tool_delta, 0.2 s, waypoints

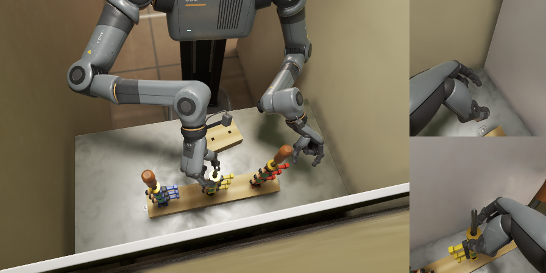R 48 672 183, 50 85 -17, -48 11 -87, 15, tips 18 23 123, 25 64 125, 6 45 64, -14 43 57. L 368 782 267, -9 73 -67, -99 -14 -2, 30, tips 17 -14 123, 26 -78 125, 6 -43 75, -13 -40 66. Camera 949, 4 91 41, 100 -4 0

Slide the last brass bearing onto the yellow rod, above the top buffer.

R499500501500500500499t500499500i500501500m500500500r500500500 L485525495496497504504t500503500i500497500m500500500r500500500
